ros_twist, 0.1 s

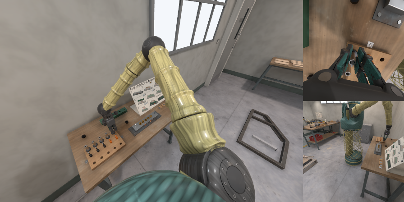R 686 -142 900, -1 0 -100, -100 -2 1, 17. Base. Camera 115 -57 1608, 57 -51 -64, -66 -75 0

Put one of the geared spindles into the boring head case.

twist: {linear: {x: -0.034, y: -0.108, z: 0.155}, angular: {x: 0.00, y: 0.00, z: 0.00}}
gripper: {position: 0.000}
cmd_vel: {linear: {x: 0.000, y: 0.000}, angular: {z: 0.00}}
